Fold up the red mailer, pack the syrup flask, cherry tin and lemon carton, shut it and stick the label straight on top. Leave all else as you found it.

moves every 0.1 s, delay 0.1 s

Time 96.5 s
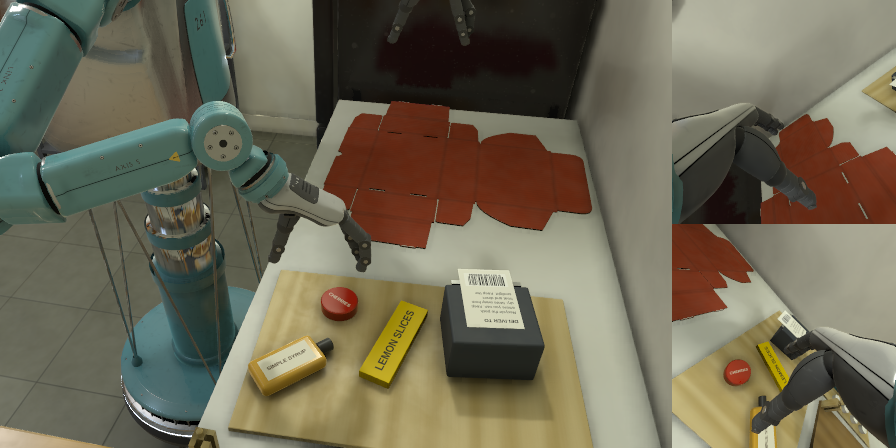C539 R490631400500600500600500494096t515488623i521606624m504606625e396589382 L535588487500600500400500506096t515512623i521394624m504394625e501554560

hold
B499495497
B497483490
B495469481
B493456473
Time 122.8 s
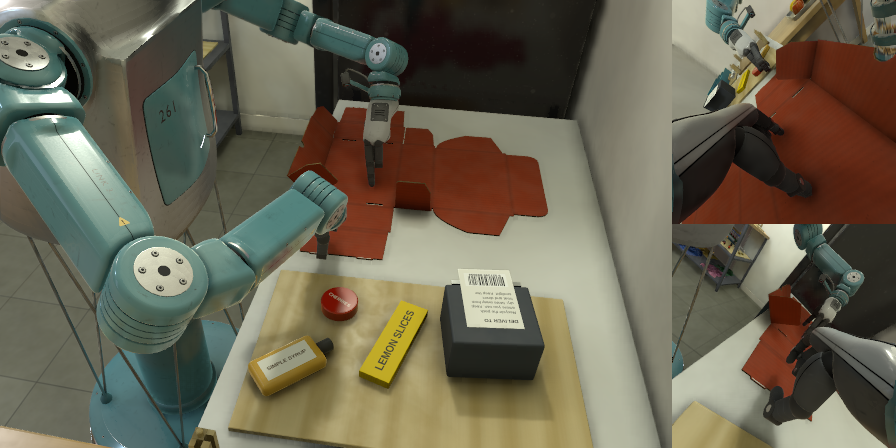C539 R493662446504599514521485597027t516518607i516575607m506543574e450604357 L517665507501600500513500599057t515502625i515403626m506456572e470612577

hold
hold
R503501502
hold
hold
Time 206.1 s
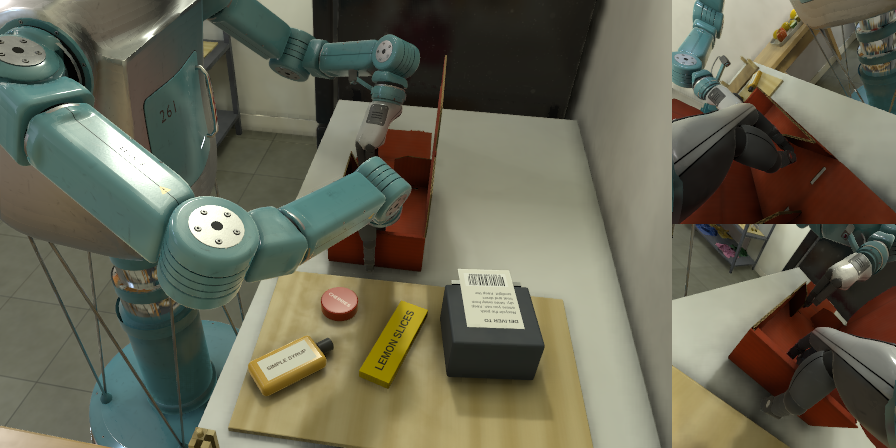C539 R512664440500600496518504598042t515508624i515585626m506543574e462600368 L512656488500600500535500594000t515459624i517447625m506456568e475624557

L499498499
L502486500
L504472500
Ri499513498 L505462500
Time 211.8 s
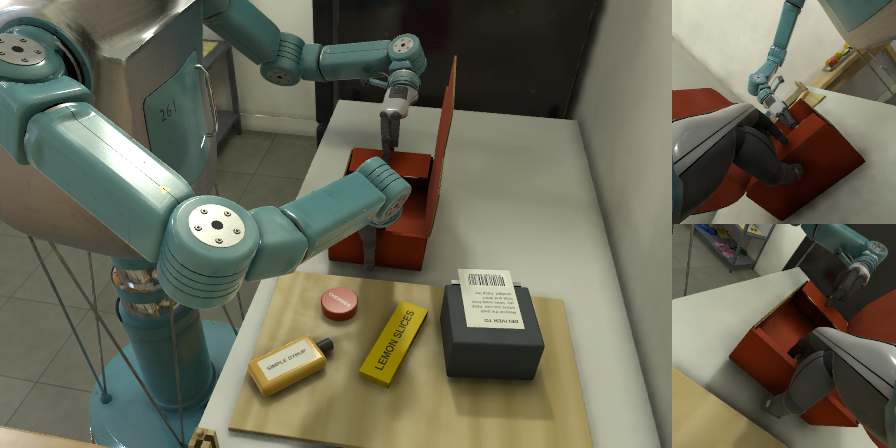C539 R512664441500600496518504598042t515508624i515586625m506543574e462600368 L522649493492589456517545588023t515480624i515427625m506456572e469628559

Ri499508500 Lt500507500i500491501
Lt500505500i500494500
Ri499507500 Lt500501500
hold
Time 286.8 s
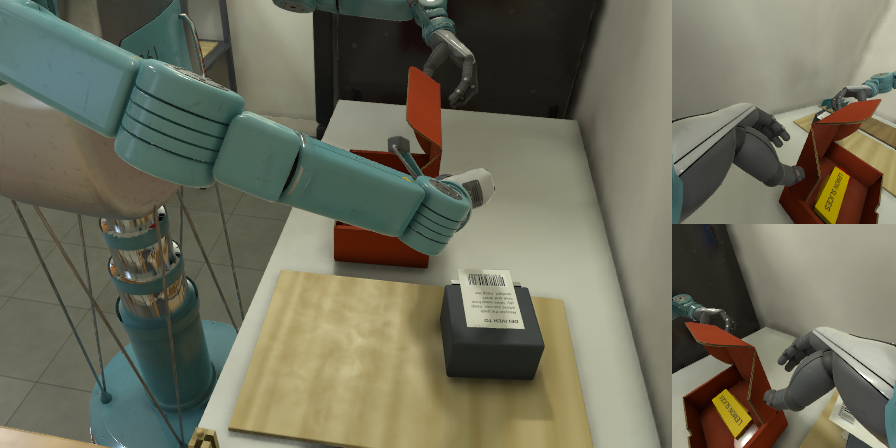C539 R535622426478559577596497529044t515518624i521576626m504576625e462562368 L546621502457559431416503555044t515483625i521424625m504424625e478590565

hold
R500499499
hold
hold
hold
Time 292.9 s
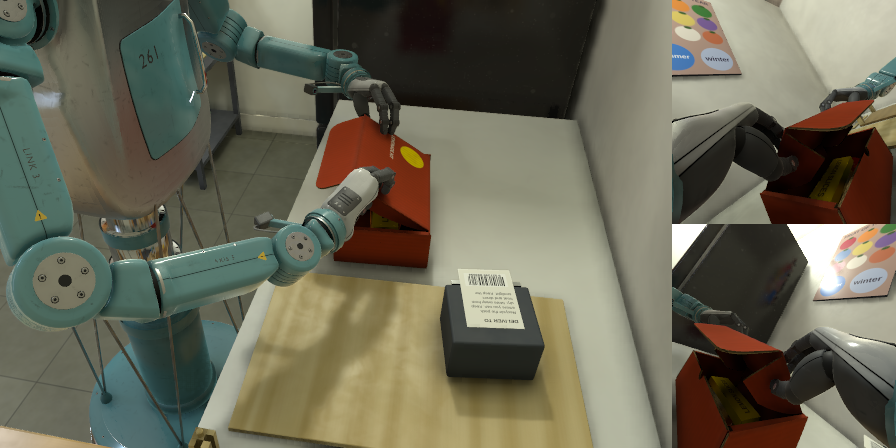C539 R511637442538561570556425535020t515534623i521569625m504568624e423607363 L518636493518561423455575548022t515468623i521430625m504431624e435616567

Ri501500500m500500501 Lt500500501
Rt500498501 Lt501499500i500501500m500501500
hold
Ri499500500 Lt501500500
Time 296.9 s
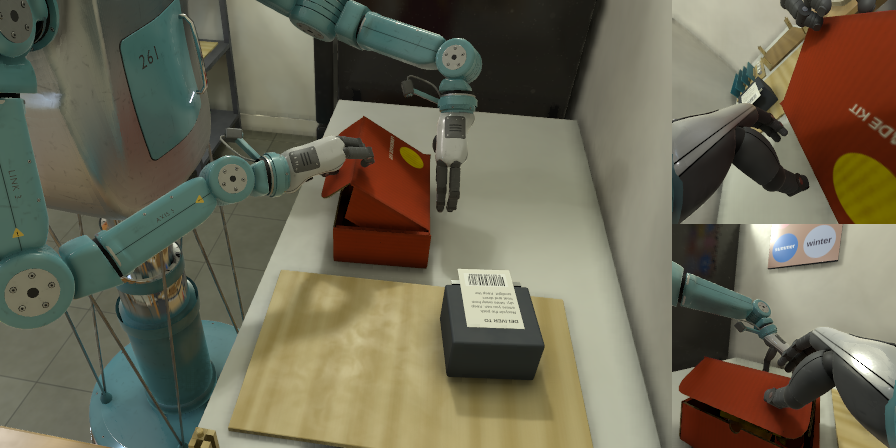C539 R501628454547560565584447488040t515519625i521574625m504574625e403621379 L544648462500600500507500600068t515495624i521412626m504412625e490589523

R505506499500500501500t498501499 L493509499
R507505499
R507505499500500501500
R508504499500500501500
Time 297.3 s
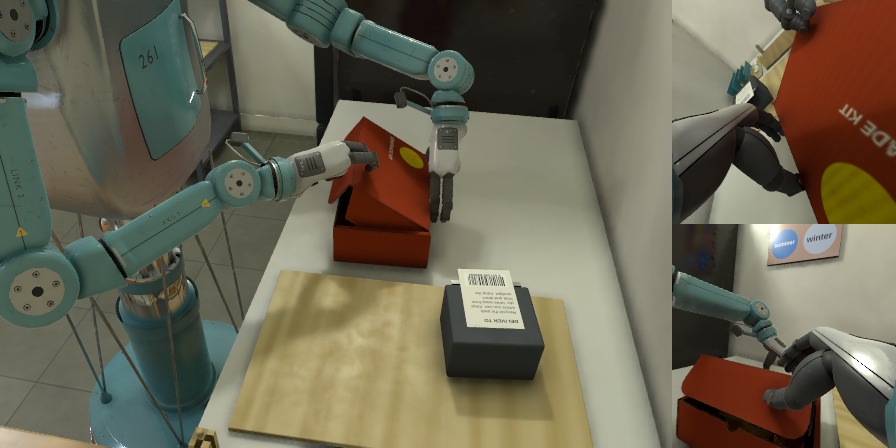C539 R503630454547560565584447488041t516518625i521574625m504574625e405621380 L541653461500600500507500600068t515495624i521412626m504412625e489591523

R508503499500500501500
R509503499500500501500t498503499
R509504499500500502500
R508503499
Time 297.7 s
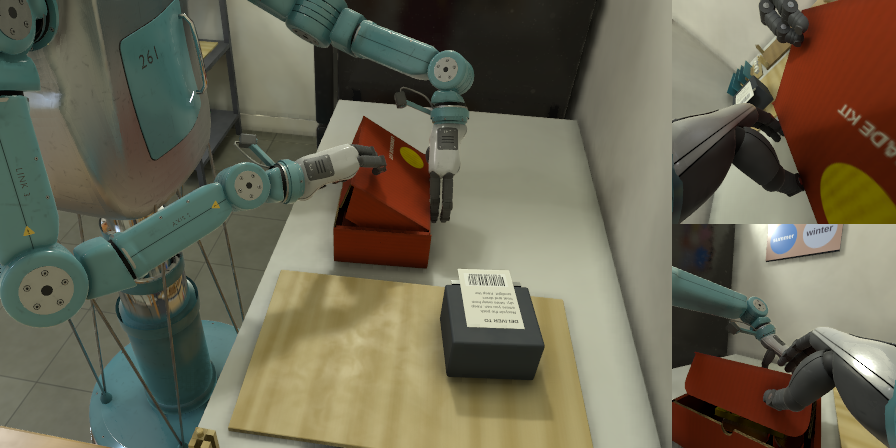C539 R506631454545561565585449488042t516517624i521574625m504574625e408621379 L541653461500600500507500600068t515495624i521412626m504412625e489591523

R506502499t497504500 Lt501500501i500501500
Rt497505500
Rt496505500 Li501501499
Rt496506500 Lt501500500
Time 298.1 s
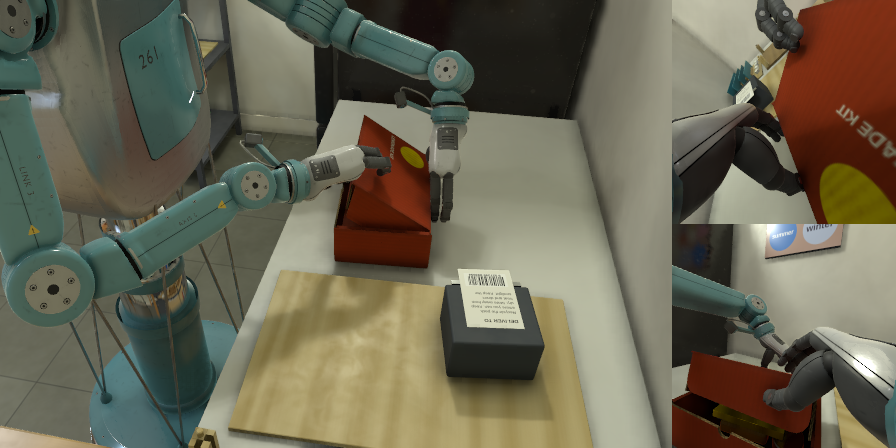C539 R508632453544561565586450488041t516518624i521574625m504574625e410620379 L541653461500600500506500600068t514495625i520412625m504412625e489591523

Lt501496500i501502500m500502500
Lt501491500i500505501m500504500
Lt501488500i500507501m500504500
Lt501493500i500504501m500502500
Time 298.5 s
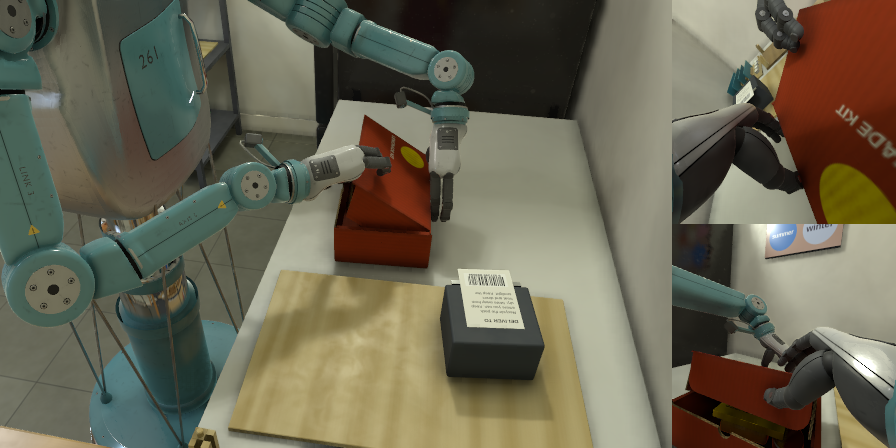C539 R508632453544561565586450488039t516520625i521574625m504574625e410620379 L541653461500600500506500600061t514490625i520414625m504414625e489591523

R501503499t498503499i500499500m500499500 Lt501499500i501501500m500499500
R499506499499500498500t498502499i500499500m500500501 Lt501503500i501498500
R498508499499500497500t499503500m500499500 Lt501504500m500498500
R497508500499500497500t499507499i500497499m500498499 Lt501505500i501498500
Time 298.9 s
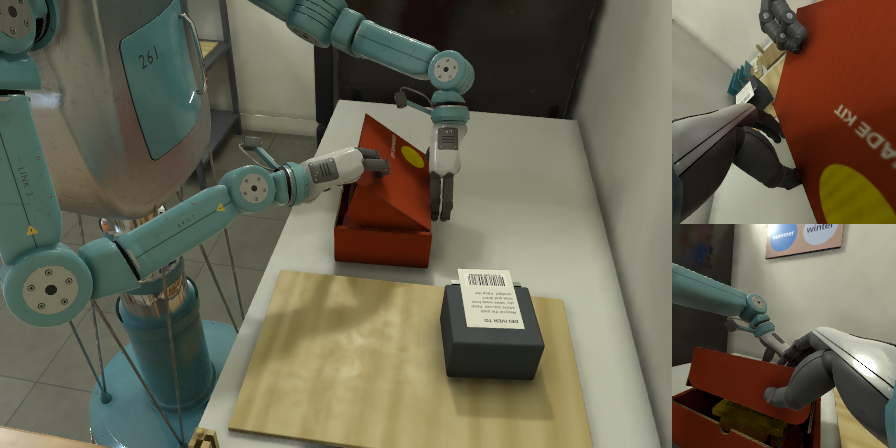C539 R508633453545561565586450489038t516520624i521573625m504574625e409621379 L541653461500600500506500600056t515487625i520416626m504414625e489591523

R497510500499500497500m500498499 Li501498500
R496510501500500497500t499506499 Lt501504500m500499500
R496510501500500497500t499502500i500500501m500499500 Li501498500
R496510501t500499500i500502501m500499500
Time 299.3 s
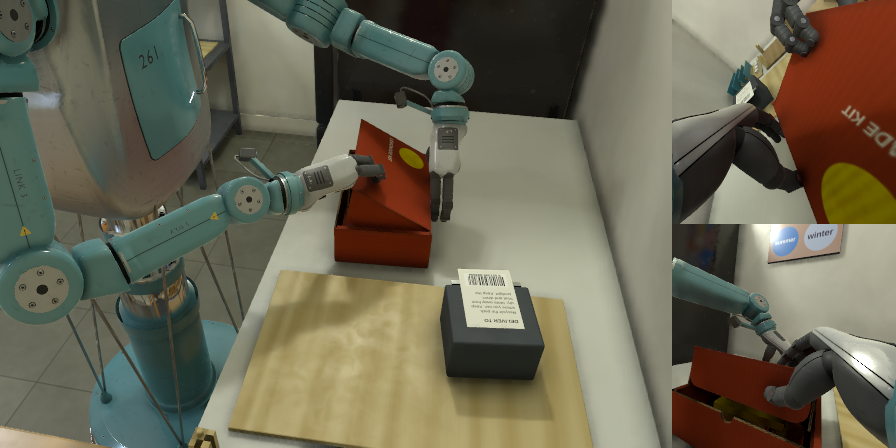C539 R506636453548559565583445489036t517522624i521571624m504575625e405622382 L541653461500600500506500600062t515491625i520415626m504413625e489591523

R496509500499500498500t500498500i500503500m499500500
R496509501t500501500i500501500m500499500
R496509501500500499500t499501500i500501500m500499500 Lt501502500
R496509501i500502500m500499500
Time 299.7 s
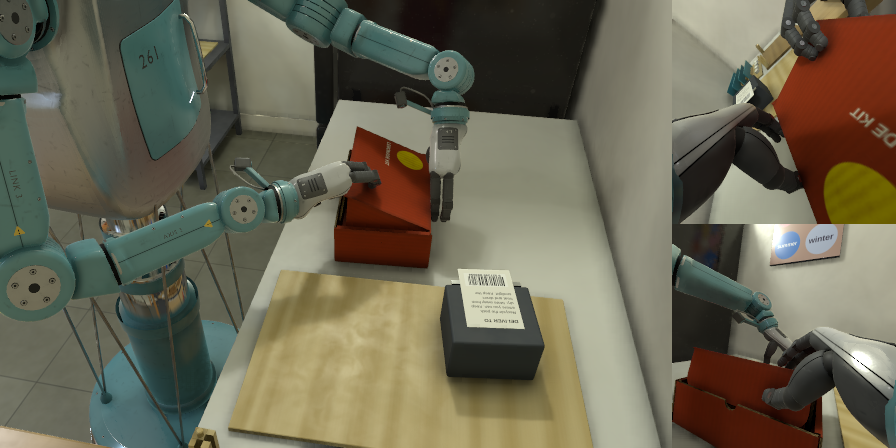C539 R504639454549559564582443490042t517517625i521573625m504577625e401623384 L541653461500600500506500600063t515492625i520414626m504413625e489591523

R496509501t499496500i500507500m500505500
R495510501t499499500i500504500m500503500
R494511501t499494499i500506500m500505499
R495512501t499494499i500505500m499504499
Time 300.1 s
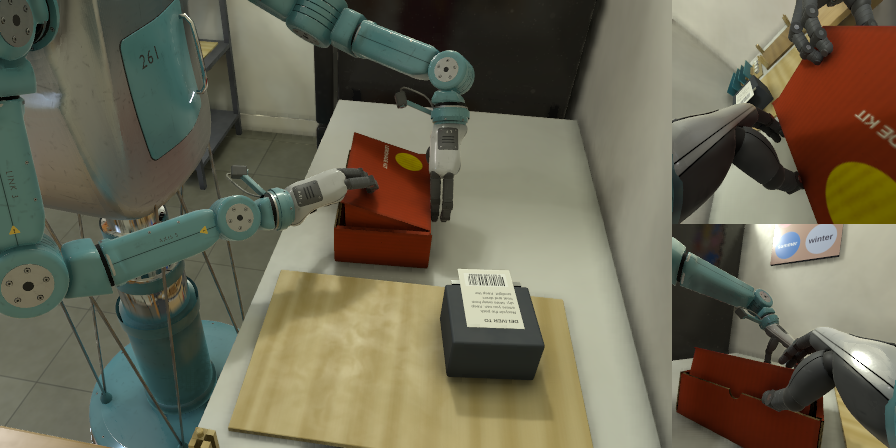C539 R502643454549558565581443490050t516516625i521578625m505582626e398624387 L541653461500600500506500600064t515493625i521414626m504413625e489591523

R496513501t499495500m499503499
R496513501i500503500
R497513501m499499500 L501500499t500502500i500498500m500499500
R498513501 L504499499t500504500i500496500m500497500
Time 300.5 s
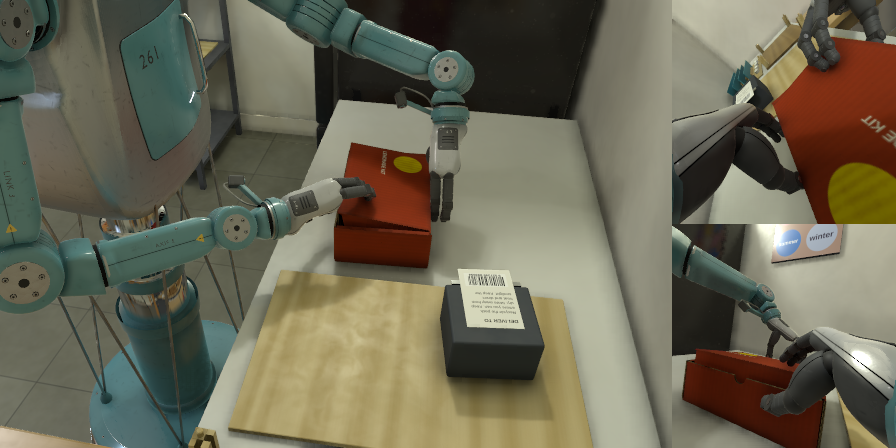C539 R500648454549558565581443490060t515510624i521583625m504587624e396625390 L541653461500600500507500600065t515493625i521414626m504413625e489591523

R499512500m500497501 L505490503t500506500i500494500m500495500
R500510500m500496501 L503477509i500495500m500495500
R500507500m500495501 L501468518500497500500e504494531
R500504501 L500465526500494500500e501494541
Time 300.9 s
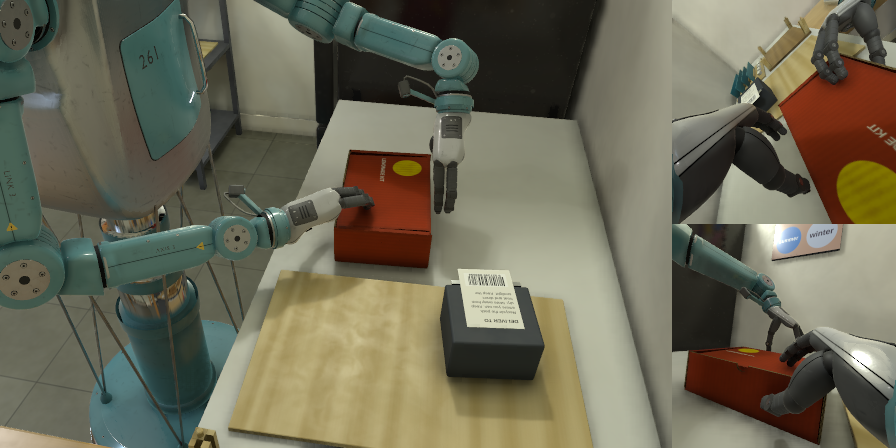C539 R500652454550558565581442490060t515510624i521583625m504587625e395626392 L543647463500600500506500600076t515498625i521408626m504408625e490590525

R499496500m499494500 L498472535500487500500
R498484497i500499500m499497500 L496485542500478501500
R500474491496497501500t500505500i500495500m500501499 L494493547499473501500
R503471484489493502500 L493495547499472500500
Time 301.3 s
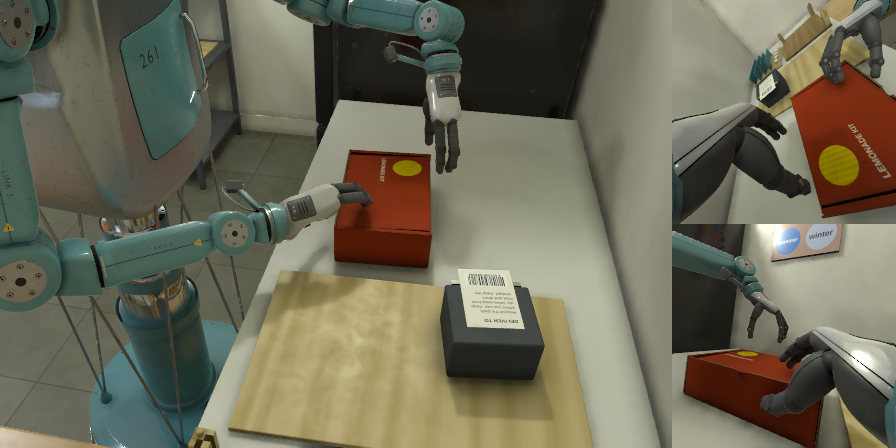C539 R500649453549558564581443489058t515510624i521583625m504583626e394625390 L542637476500600501487499599077t515499625i521407626m504407625e487590546

R506474478484490503500i500496500m500503500 L494496547500471500500
R508480474482488504500t500503500i500498500m500497500e555450430 L494496547500471501500
R509483474480487505500t501514498i500491499m500492499e555441440 L494496547500472501500
R509484473480488505500t500501500i500499500m500495500e550436454 L494496547500472500500
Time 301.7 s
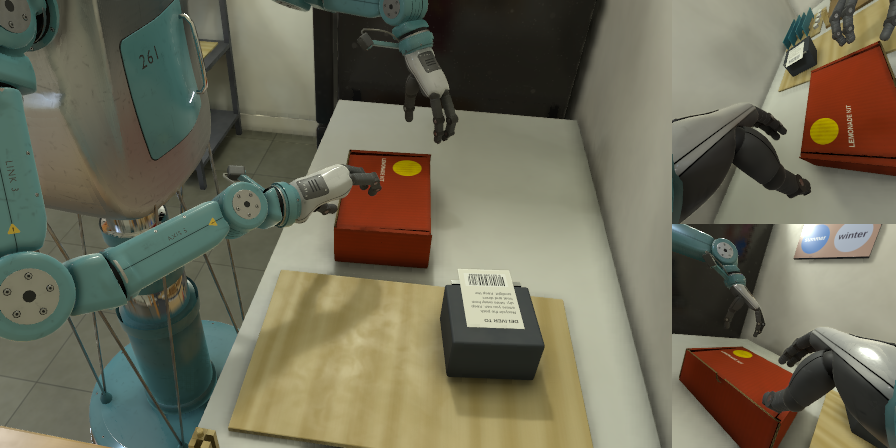C539 R502638443537575554583447516051t516515624i521578625m504585625e411611364 L539635500500600500443500582077t515499625i521407626m504407625e476590567

R509484474480487504500m500495500e544434466 L494496547500471500500
R510484474480487504500i500504501 L493496547500471501500
R510483474480487505500 L494496544500474500500
R509483474480488505500 L495497540500476500500
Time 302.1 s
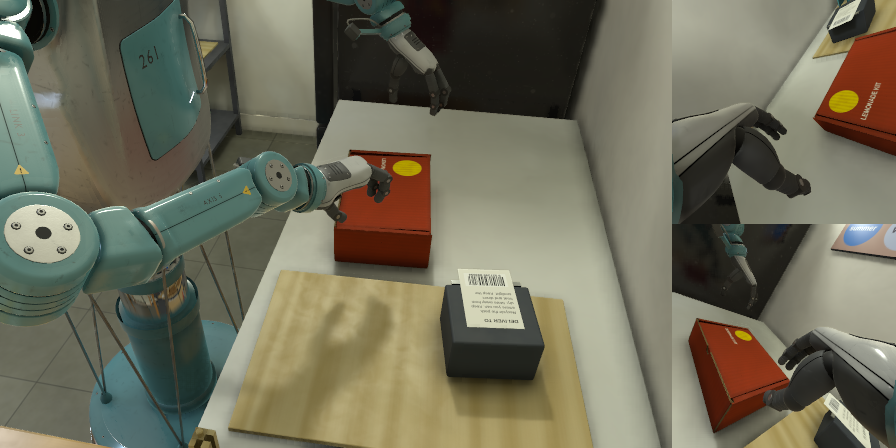C539 R505632431523591535581462545047t515516624i521577625m504579625e430584348 L536633520500600500414500551077t515499625i521407626m504407625e465586582

R509484476481489504500 L497498527500483500500
R508487480484489504500 L499499512
R506491486489493503500
R503495494495497501500 L500501500
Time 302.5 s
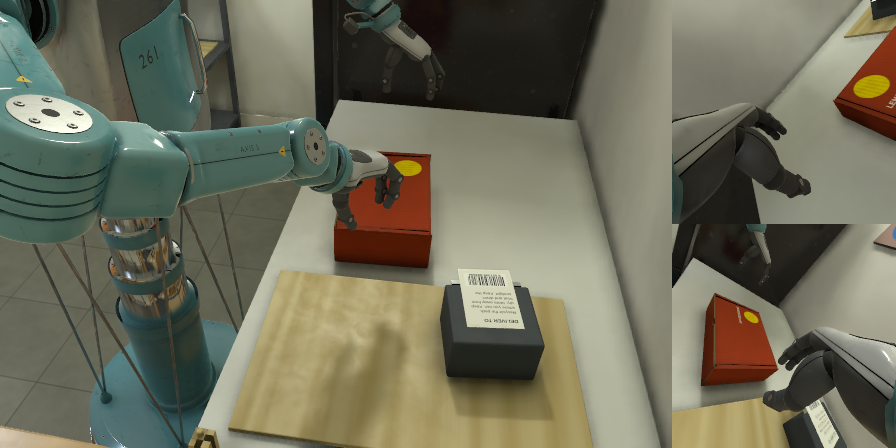C539 R508627421514598514573480565047t515516624i521578626m504578625e441559346 L535632529500600500406500534077t515499625i521407626m504407625e459582588

hold
R500499500
hold
hold
hold
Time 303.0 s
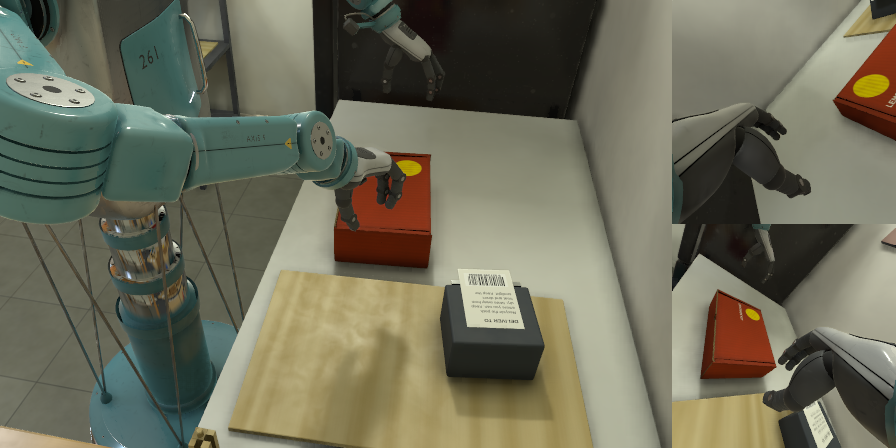C539 R508626420513598511573482567047t515516624i521578626m504578625e442555347 L535632529500600500406500534077t515499625i521407626m504407625e459582588

L500499500
R500499500e501500499 Le502501502
Re501502498 Le502503503
Re500504497 Le502506503
Re500505497 Le502507503
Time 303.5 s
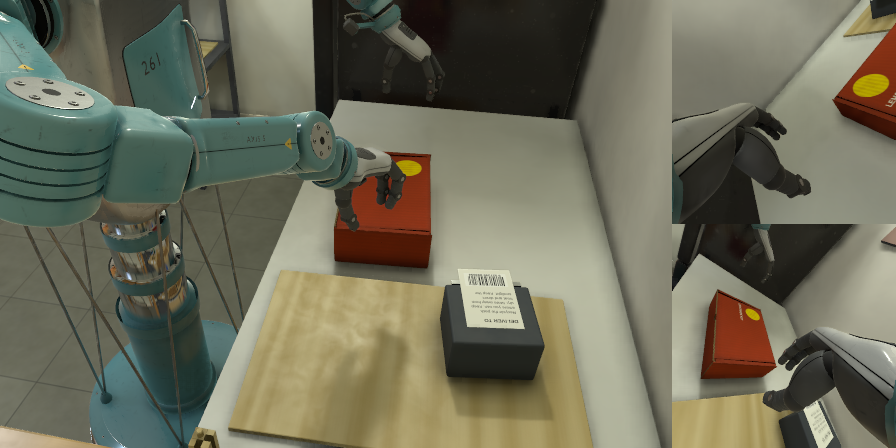C539 R508626420513598512573482566047t515516624i521578626m504578625e442555347 L535632529500600500406500534077t515499625i521407626m504407625e460583588

Re500507497 Le503508503
Re499508496 L500499500e503509503
R500499500e499509496 Le504510503
Re499510496 Le504511503
